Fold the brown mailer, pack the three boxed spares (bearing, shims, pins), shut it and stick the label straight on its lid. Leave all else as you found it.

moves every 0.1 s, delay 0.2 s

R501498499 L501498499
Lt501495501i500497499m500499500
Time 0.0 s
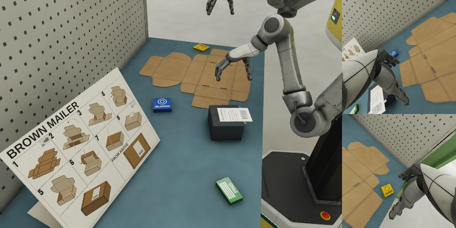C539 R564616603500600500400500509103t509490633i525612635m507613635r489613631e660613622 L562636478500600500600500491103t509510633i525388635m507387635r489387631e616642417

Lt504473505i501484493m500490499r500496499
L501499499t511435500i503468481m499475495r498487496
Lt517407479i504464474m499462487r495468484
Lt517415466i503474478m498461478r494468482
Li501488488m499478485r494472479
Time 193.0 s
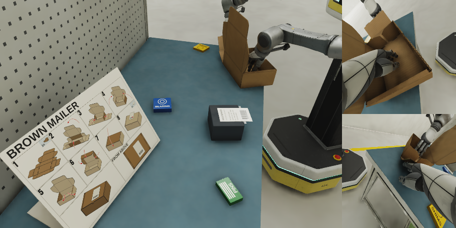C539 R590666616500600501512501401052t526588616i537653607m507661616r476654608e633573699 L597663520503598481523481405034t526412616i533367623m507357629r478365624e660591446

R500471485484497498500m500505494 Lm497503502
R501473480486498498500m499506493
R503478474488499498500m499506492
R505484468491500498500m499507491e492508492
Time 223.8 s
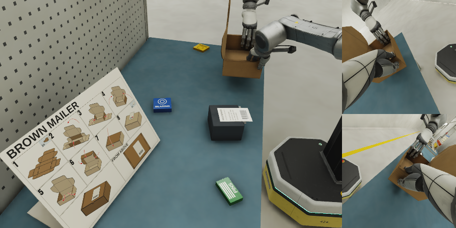C539 R596639566501600503486504401004t524580622i529601632m506600641r483599635e649551651 L587639485500600498488498401007t527411615i530389631m506386641r481385631e631565393

hold
B500501499
Rr501495500 B500503498
B501505497
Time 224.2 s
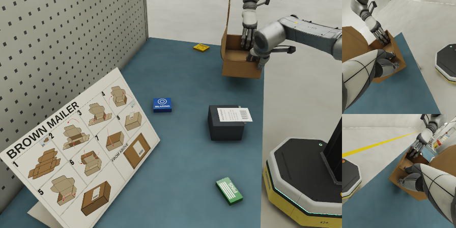C539 R596639566501600504486504401004t524580622i529601632m506600641r483599635e649551651 L586639485500600498488498401007t527411615i530389631m506386641r481385631e630565392

B501506496
B501507494
B501508494
B502509493
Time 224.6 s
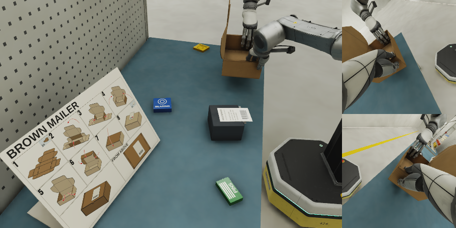C539 R597639565501600503485504401004t524580622i529601632m506600641r483599635e650551650 L586639485500600498487498401007t527411615i530389631m506386641r481385631e629565392

B502510492
B502510492
B502511492
B503511492
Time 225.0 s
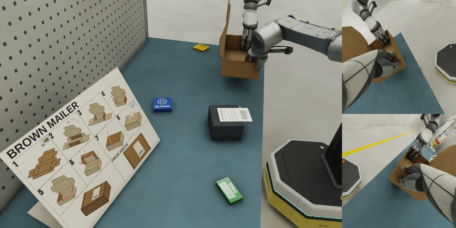C539 R597639564501600503482503402004t524580622i529601632m506600641r483599635e652551648 L584639484500600498485498401007t527411615i530389631m506386641r481385631e626565390

B503511492
B502510492
B501509492
B502509493
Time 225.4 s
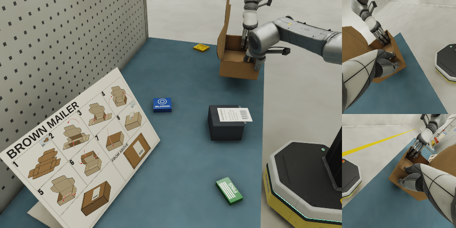C539 R596639563501600503480504402004t524580622i529601632m506600641r483599635e653551645 L582639483500600498483498402007t527411615i530389631m506386641r481385631e621565388

B502508494
B501507495
B501505496
B501504497
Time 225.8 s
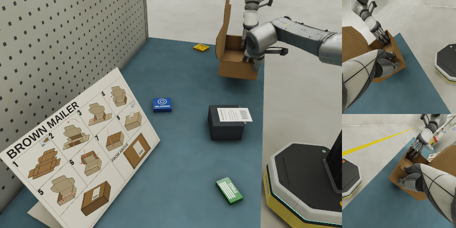C539 R596639562501600503478504402004t524580622i529601632m506600641r483599635e655551643 L581639482499600498481498402007t527411615i530389631m506386641r481385631e618565386

hold
Lm500504501 B500501499
B500501499
Ri500488501 B501503498
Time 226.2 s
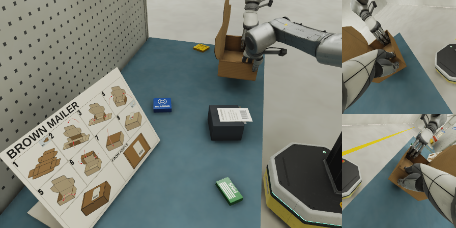C539 R596639561501600503478504403004t524580622i529601632m506600641r483599635e656551642 L580639482499600498480498402007t527411615i530389631m506386641r481385631e616565386

Lm500505501 B501504497
Lr501507502 B501505496
B501506495
B502508494
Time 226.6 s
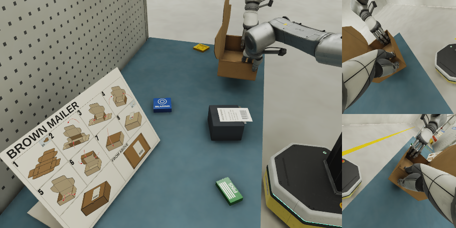C539 R596639561501600503477503403004t524580622i529601632m506600641r483599635e656551641 L579639482499600498479498402007t527411615i530389631m506386641r481385631e615565385

B502509493
B502510493
B502510492
B502511492
